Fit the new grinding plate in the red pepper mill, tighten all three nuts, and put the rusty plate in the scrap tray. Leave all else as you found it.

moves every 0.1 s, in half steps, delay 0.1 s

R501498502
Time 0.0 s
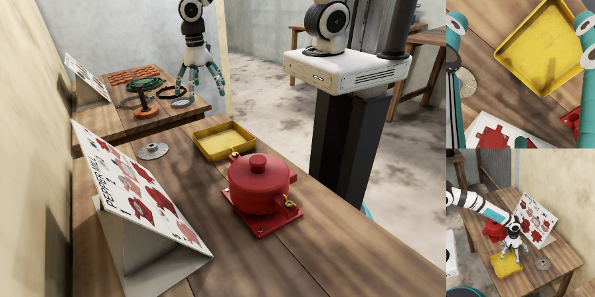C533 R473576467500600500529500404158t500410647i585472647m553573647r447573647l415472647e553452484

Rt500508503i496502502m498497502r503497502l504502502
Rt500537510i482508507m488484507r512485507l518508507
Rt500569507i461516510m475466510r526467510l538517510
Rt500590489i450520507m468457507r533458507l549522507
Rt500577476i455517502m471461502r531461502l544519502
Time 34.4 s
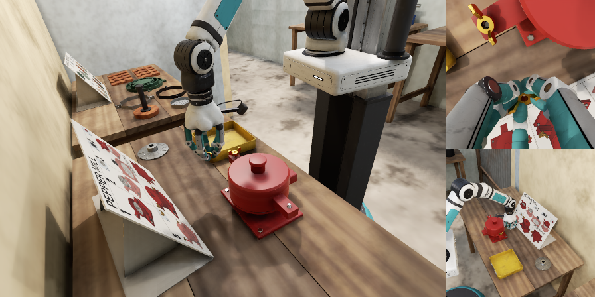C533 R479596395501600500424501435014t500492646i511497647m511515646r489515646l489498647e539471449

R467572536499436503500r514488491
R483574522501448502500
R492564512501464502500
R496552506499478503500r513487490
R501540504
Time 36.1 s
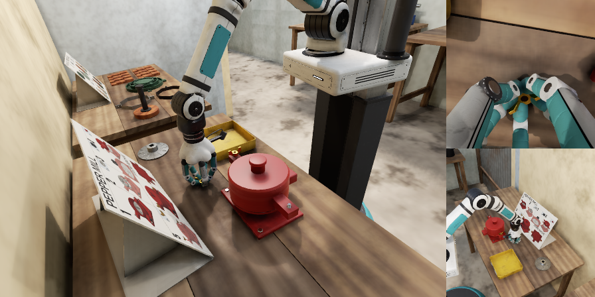C533 R470626403500600500470500405015t500492646i511497647m512515647r489515647l489498647e525488445

R503500503
Rt500500499i501500499m500501499r500500499l500500499
Rt500499499m501501499r500501499l500499499
R501490504t500495499i505498499m503504499r498504499l496498499
R501478504t500489500i511496499m505507500r495507499l490495499
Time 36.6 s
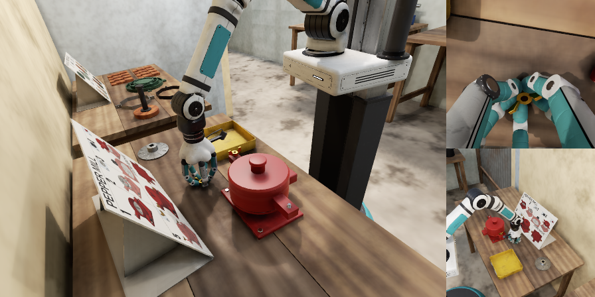C533 R470626403500600500469500405019t500490646i513497647m513517647r487517647l487497647e525488445

R501458502t500487501i512495500m506509501r493509500l488495500
R503440501500496500500t500488501i510496500m505507500l490496500
R504422500500482500500r497504500
R507412502500470500500m500501500r500501500
R519408504500460500500m499499500r501499500
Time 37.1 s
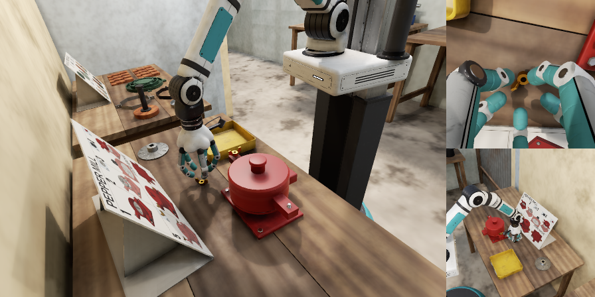C533 R471614403500600500475500403044t500474646i525492646m519526646r481526646l475492646e529480448

R534410504500452500500m498498500r502498500
R555426503500448500500m498497500r502497500
R574446502500446500500
R585470504501450497500m498498500r502497500
R583486505501456497500m498498500
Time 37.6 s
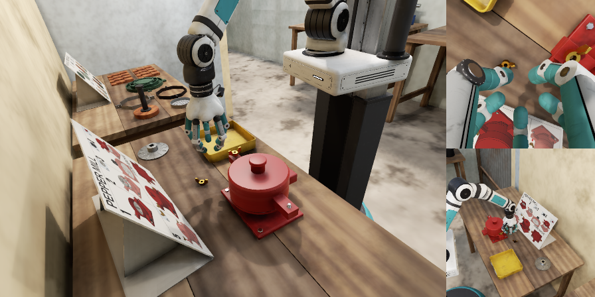C533 R482593403499600500520500402041t500473647i526492646m517524646r483524646l474492646e543465455

R563496504500466500500m499498500
R542498503500478500500
R520498503
R507498502499498498500
hold
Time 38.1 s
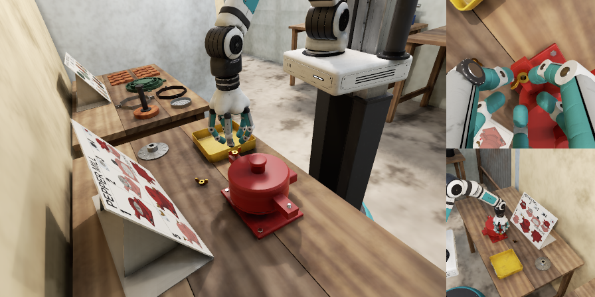C533 R497591404500600500546500411038t500473647i526492646m516522646r484522646l474492646e551460457

hold
R501504504
R501512504
R501522502
R501530502
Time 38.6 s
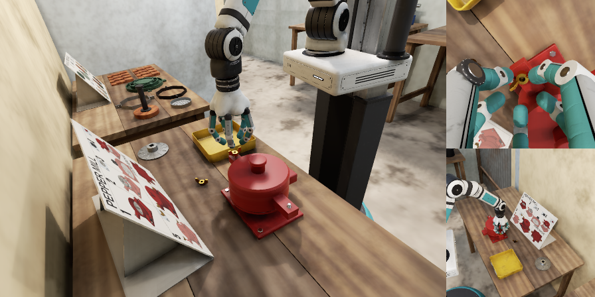C533 R497593404500600500546500411038t500473647i526492646m516522646r484522646l474492646e550460456

R501534502
R501532504
R501524504
R501514502
hold
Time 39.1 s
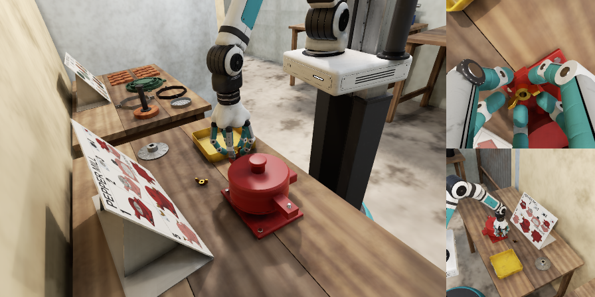C533 R497601404500600500546500411038t500473647i526492646m516522646r484522646l474492646e547464453

hold
hold
Rt500503500i497501500m498498500r501498500l503501500
Rt500505500i496501500m497496500r502497500l504501500
Ri496501500l504501500
Rt500505500i495501500m497496500r503497500l504501500
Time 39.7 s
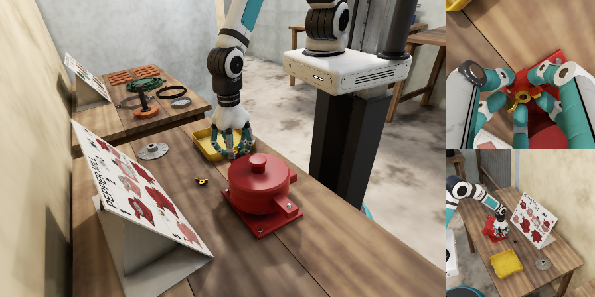C533 R497602404500600500546500411034t500476647i524492646m515520647r485521646l476492646e546464452

Rt500505500i496501500m497496500r503497500l504501500
Rt500505500i495501500m497496500r502497500l504502500
Rt500505500i495502500m497496500r502496500l505502500
Rt500505500i495502500m497496500r502496500l505502500
Rt500505500i495502500m500500499r503496500l505501500
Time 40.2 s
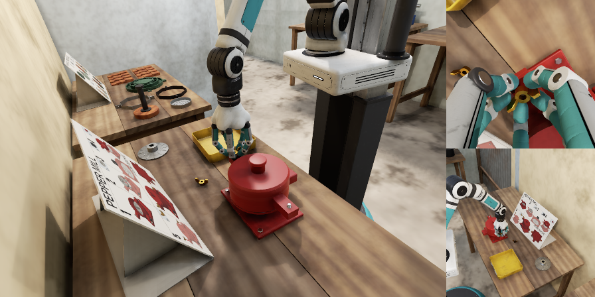C533 R497602404500600500546500411021t500483647i518494647m511516647r488516646l482494647e546464452

Rt500505500i495502500m500500499r500501500l505501500
Rt500505500i495502500l505502500
R501500504t500505500i494502500l506502500
Rt500500499i494502499l506502499
Rt500503498i495501497m497496498r503496498l505502497
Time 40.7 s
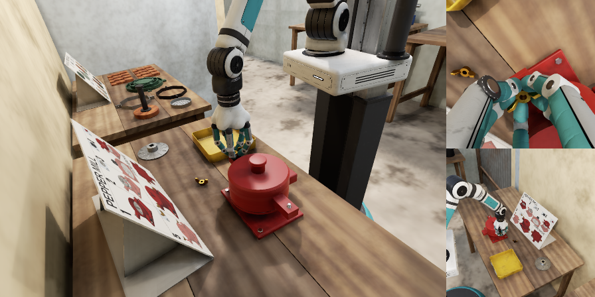C533 R497602404500600500546500411018t500490647i513496648m512516647r488517647l487496648e546464452

Rt500508495i488503492m493491494r507490494l512504492
Rt500513492i482505487m489485490r511485490l518506487
R501492502t500513492i481506487m488484489r511484489l519506487
R501484502m489485490
R507474506i482505488m488486490r512486490
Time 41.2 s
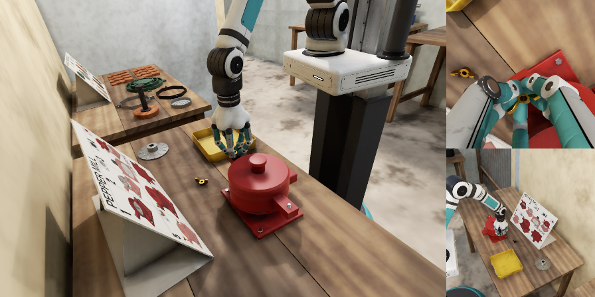C533 R497602404500600500546500411014t500492646i511497647m511514646r488515646l489497647e546464452

R515466516
R527470530
R542486548l517505489
R552508557
R558530561
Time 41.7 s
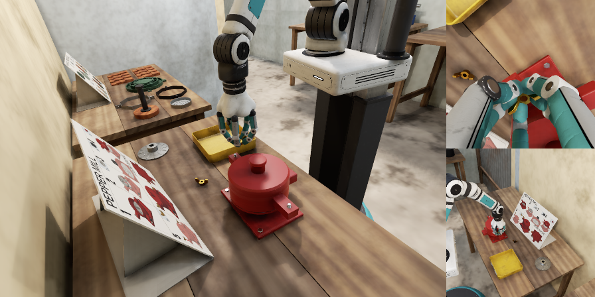C533 R503596410500600500546500411014t500492646i511497647m511514646r489515646l489497647e552458458

R553544555
R541550544
R527548530t500512493i481504488m487487490r513487491
R515540516
R507534506
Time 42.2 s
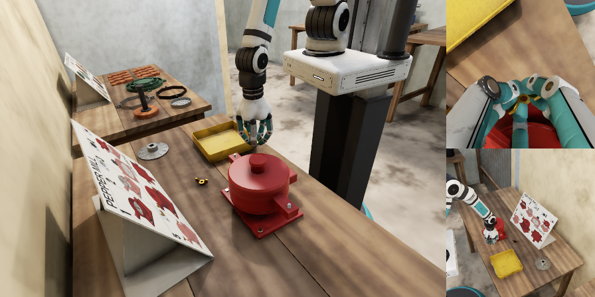C533 R515607422500600500546500411014t500492646i511497647m511514646r489515646l489497647e553458459

R503530503r513487490l517504489
R501530504m486487490
R501530504i481503488
R501530502l518504489
R501530502
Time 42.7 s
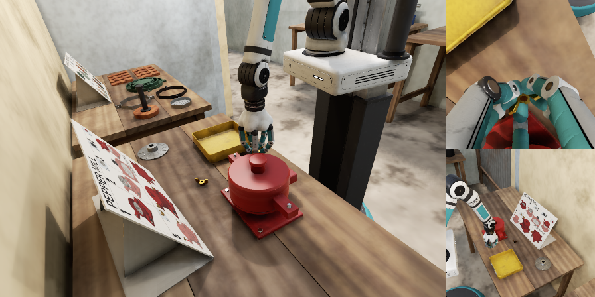C533 R516617423500600500546500411014t500492646i511497647m511514646r489515646l489497647e548462454

R501530502i482505488m486488490l518503489
R501528502
R501522502
R501514502
R501508502m486488490
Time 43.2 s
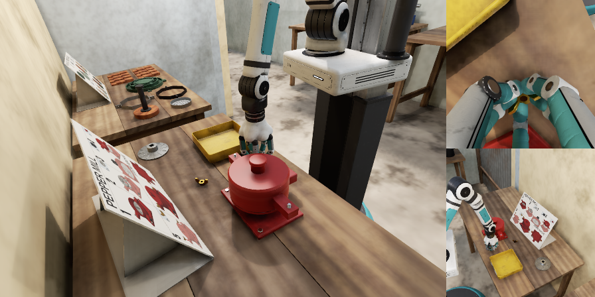C533 R515625423500600500546500411014t500492646i511498647m511514646r489515646l489497647e543468449

Rl517503489
hold
Rl518506488
Ri481504488r514487489
Rt500506496i490502494m492494495r507493495l510503494
R501498504500502500500t500499500i499500500m499500500r500499500l500499500
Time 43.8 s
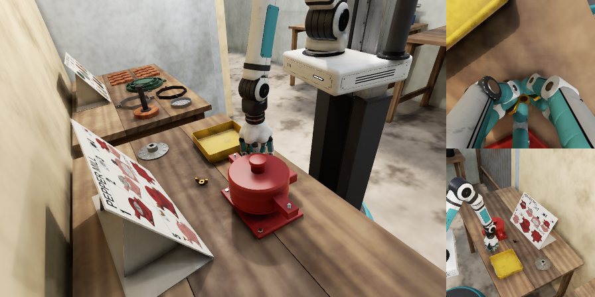C533 R515626423500600500546500411014t500492646i511498646m511514646r489515646l489497647e542469449

Ri501500500m500501500r499500500
Rt500499500r500501500l500499500
Ri501500499m500500499r500501499l500500499
Rt500499499m501500499l499499499
R501494502t500495499i504498499m503503499r498504499l495498499
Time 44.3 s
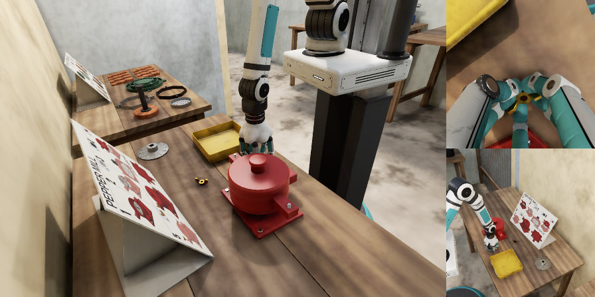C533 R515626423500600500545500411018t500490646i513497647m512516647r487517647l487496647e542469449

R501484502t500489501i508497500m505507500r495507500l492497500
R503468501t500486501i511496500m506510500r494509500l489496500
R503450501t500486501i512495501m507510501r493509501l488496501
R501438502t500487500i512495500m507510500r493509500l488496500
R500432500500502500500t500488500i512496500m507509500r493509500l489496500
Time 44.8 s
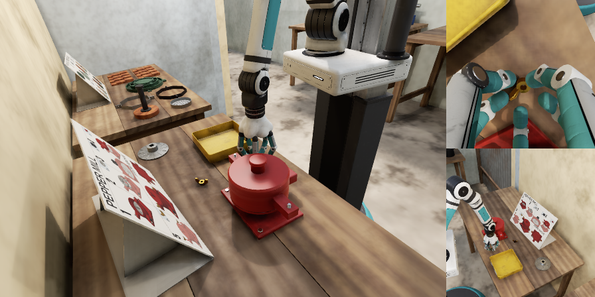C533 R516620423500600500545500411041t500476646i523493646m518525646r482525646l477493646e546464452

R500428489500514500500t500489500i511496500m506509500r494509500l490497500
R499426475500532500500m503505500r496505500
R497426458500552500500m501502500r499502500
R497426441500572500500m499499500r501499500l498499500
R496430429500582500500
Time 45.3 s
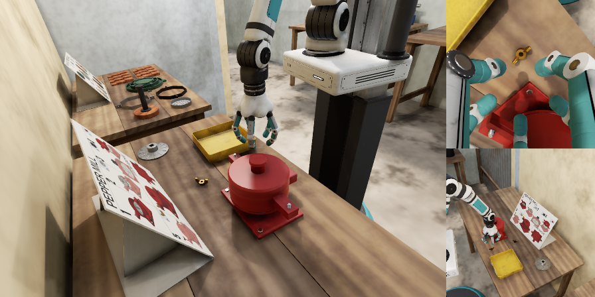C533 R515600417500600500523500403068t500461646i537488647m526535646r474535647l464489647e557455461

R495434420499586498500m498498500r502498500
R493444415499586498500m498498500r502498500
R493458409500586500500m498498500r502498500
R494476406500586500500m499498500r501498500
R495488408498582501500
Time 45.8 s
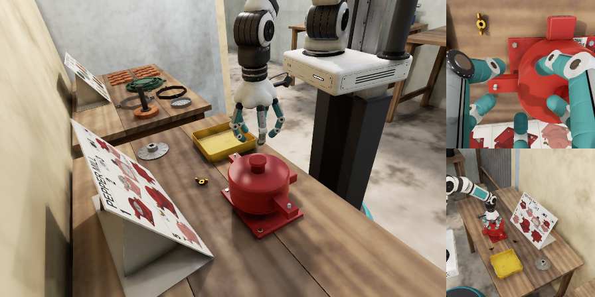C533 R513584394500600501446500416064t500461646i537488647m523533646r476533646l463488647e560456456

R495496425498566501500
R498498449497544499500
R499498475497526499500
R501496491
hold
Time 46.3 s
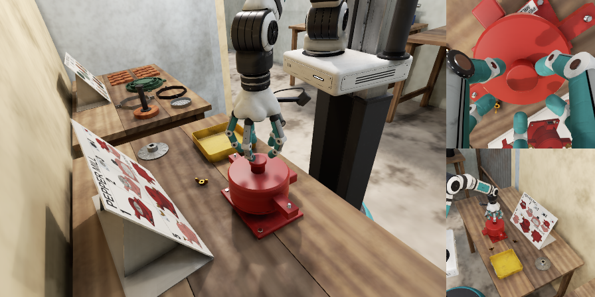C533 R512583376500600500410501456062t500461646i537488647m523532646r477532646l463488647e557462447

R501498504
hold
R501502504
R501508502
R501518502
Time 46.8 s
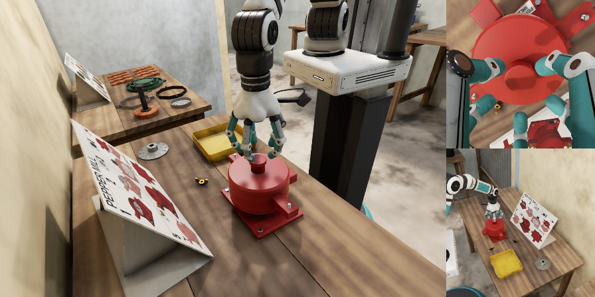C533 R512583376500600500410500456062t500461646i537488647m523532646r477532646l463488647e557462447

R501528502
R501534504
R501536504
R501530502
R501520504
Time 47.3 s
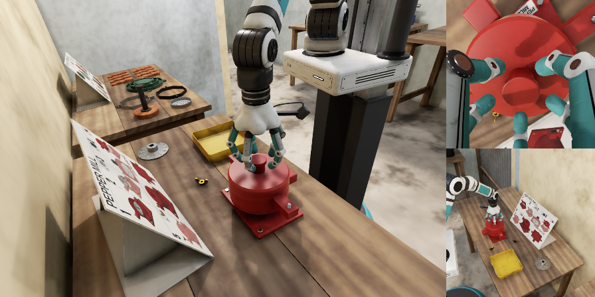C533 R512591376500600500410500456062t500461646i537488647m523532646r477532646l463488647e555465443

R501510504
hold
hold
R503498501
hold
